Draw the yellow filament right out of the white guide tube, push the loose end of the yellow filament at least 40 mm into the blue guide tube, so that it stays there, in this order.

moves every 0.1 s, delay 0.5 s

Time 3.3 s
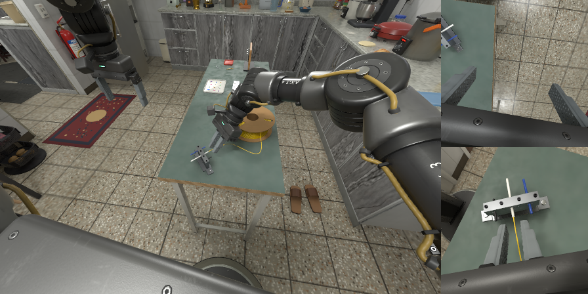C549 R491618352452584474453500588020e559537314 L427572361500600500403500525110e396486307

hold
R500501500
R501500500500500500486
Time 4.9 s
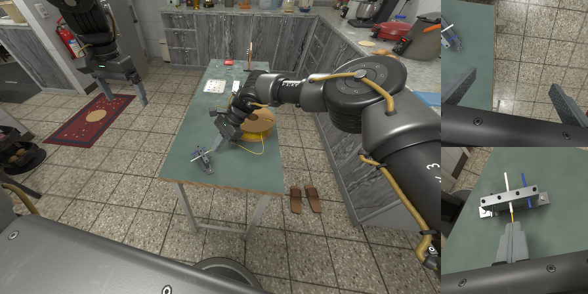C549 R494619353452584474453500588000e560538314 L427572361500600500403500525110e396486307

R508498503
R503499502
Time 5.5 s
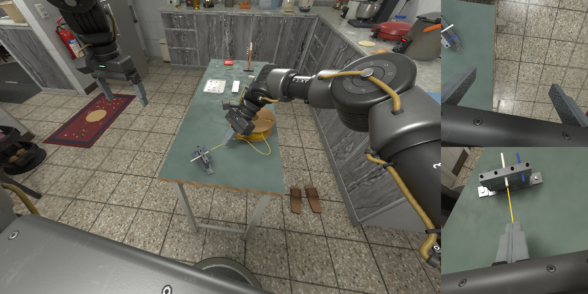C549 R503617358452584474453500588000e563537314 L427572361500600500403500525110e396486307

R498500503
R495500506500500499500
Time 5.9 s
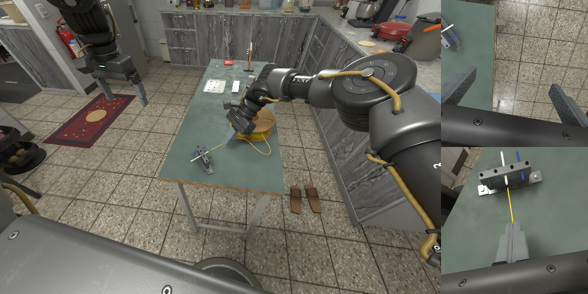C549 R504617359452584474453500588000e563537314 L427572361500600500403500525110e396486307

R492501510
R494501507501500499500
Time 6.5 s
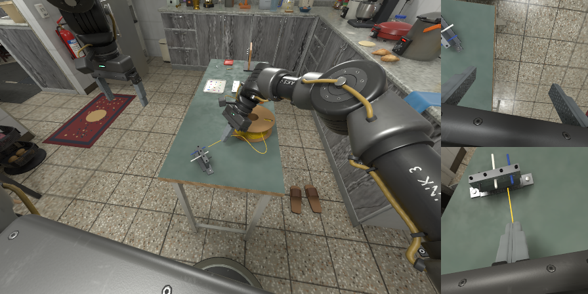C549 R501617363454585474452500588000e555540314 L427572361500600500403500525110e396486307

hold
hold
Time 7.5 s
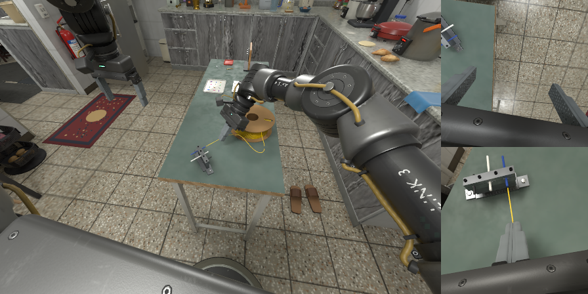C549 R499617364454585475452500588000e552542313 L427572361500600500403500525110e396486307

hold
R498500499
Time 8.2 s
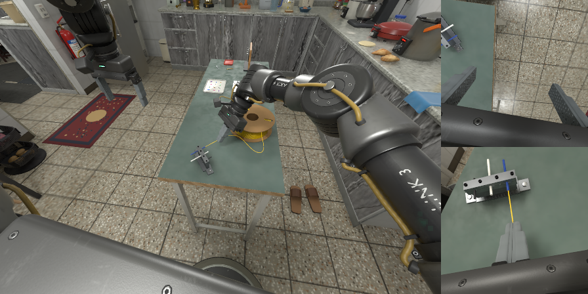C549 R497618363454586475452500588000e551541313 L427572361500600500403500525110e396486307

R489503494
R489503494
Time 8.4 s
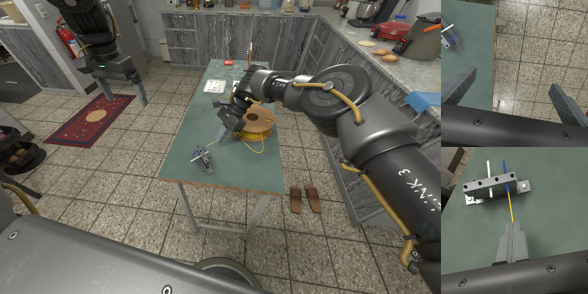C549 R496618363454585475452500588000e551541313 L427572361500600500403500525110e396486307

R492502496
R495501497
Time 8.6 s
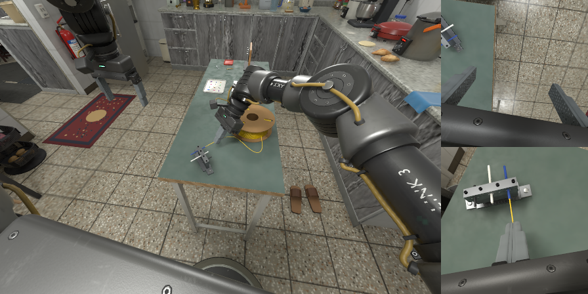C549 R493618361455585475452500588000e550541313 L427572361500600500403500525110e396486307

hold
hold
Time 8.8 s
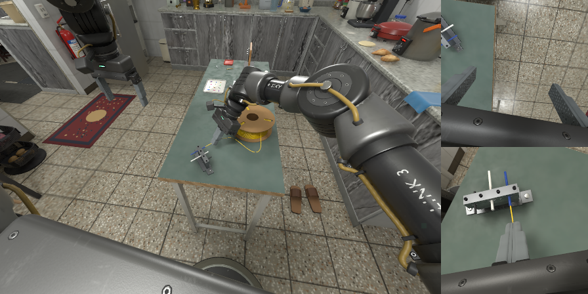C549 R491619360455586475452500588000e549541313 L427572361500600500403500525110e396486307

hold
R500500500500500500516
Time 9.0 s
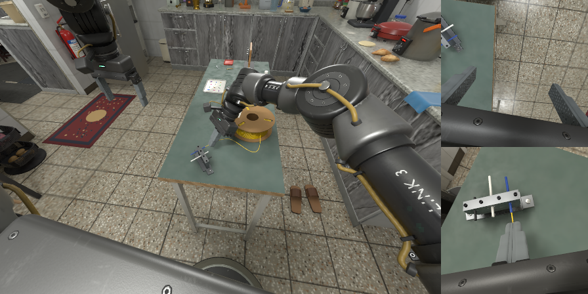C549 R489620359455585475452500588000e549541313 L427572361500600500403500525110e396486307

hold
hold
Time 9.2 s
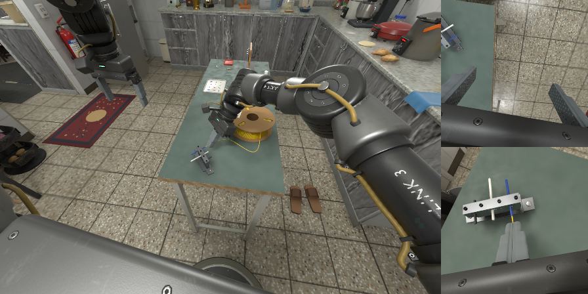C549 R488620358455586475452500588000e548541313 L427572361500600500403500525110e396486307

hold
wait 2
R501497500
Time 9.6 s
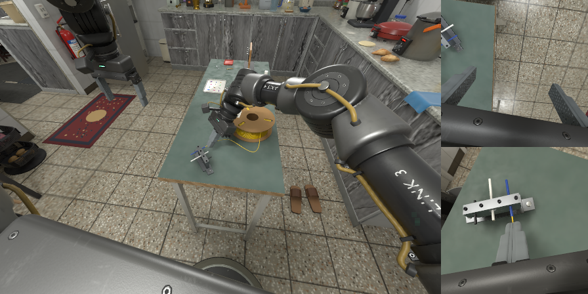C549 R488620358455586475452500588000e548541313 L427572361500600500403500525110e396486307

R502492501
R503483502500500500518
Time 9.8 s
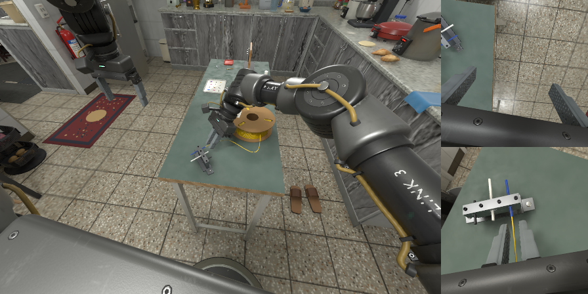C549 R488620358455586475452500588016e548541313 L427572361500600500403500525110e396486307

R504473502
R504465501500500500540
R503458501500500500540
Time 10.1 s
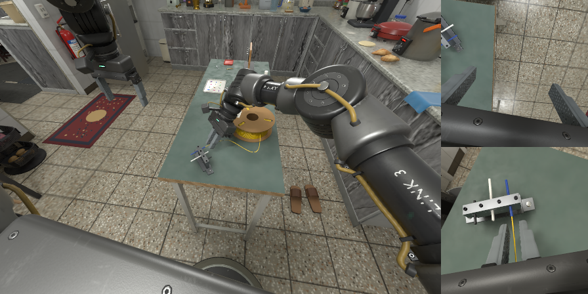C549 R488620358455586475452500588016e548541313 L427572361500600500403500525110e396486307

R503461501499500500540
R502472501499500500530e495488496
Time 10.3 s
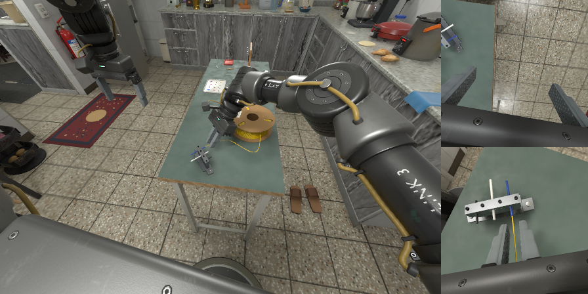C549 R488617359455586475452500588016e548540313 L427572361500600500403500525110e396486307

R500484500
hold
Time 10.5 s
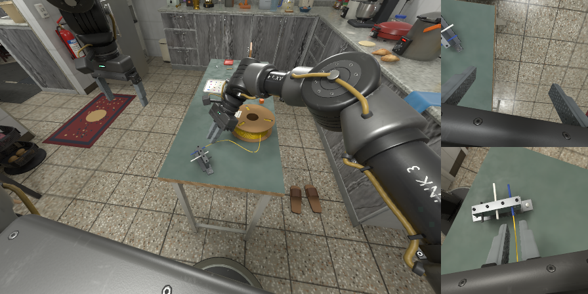C549 R489611359455586475452500588023e549537312 L427572361500600500403500525110e396486307

hold
R501500500
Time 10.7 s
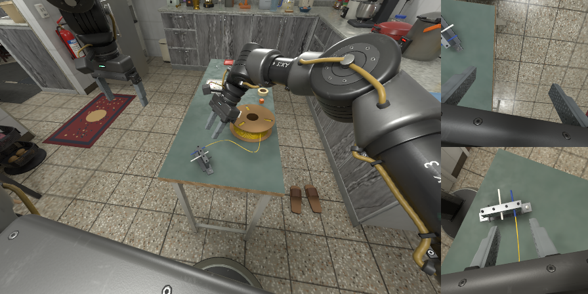C549 R490601359455586475452500588052e550531311 L427572361500600500403500525110e396486307

hold
hold
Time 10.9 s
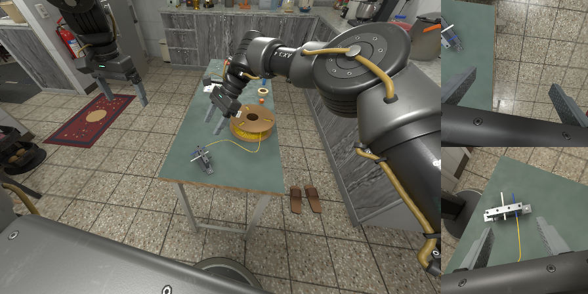C549 R490596360455585475452500588072e549528311 L427572361500600500403500525110e396486307

hold
hold
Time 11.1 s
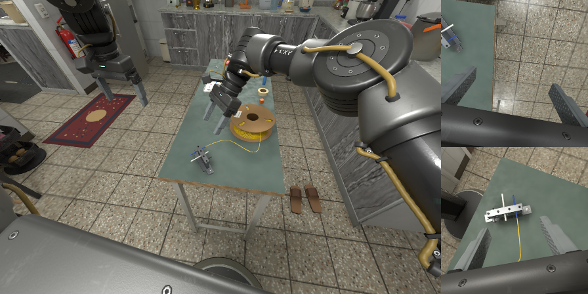C549 R490596359455585475452501588075e549527310 L427572361500600500403500525110e396486307

hold
hold
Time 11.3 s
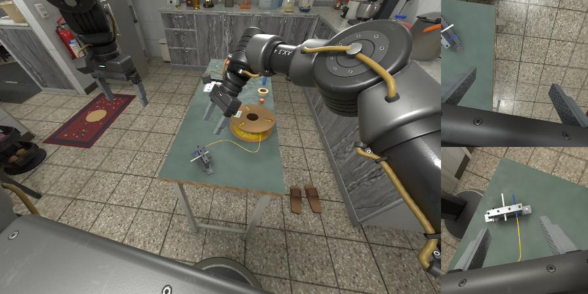C549 R490596359455585475452501588075e549527310 L427572361500600500403500525110e396486307

hold
hold
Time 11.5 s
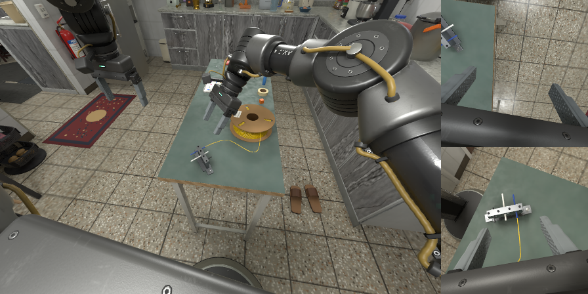C549 R490596360455585475452501588075e549527310 L427572361500600500403500525110e396486307

hold
hold
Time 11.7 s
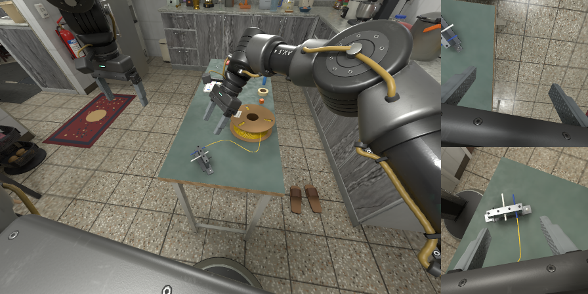C549 R490596360455585475452501588075e549527310 L427572361500600500403500525110e396486307

done
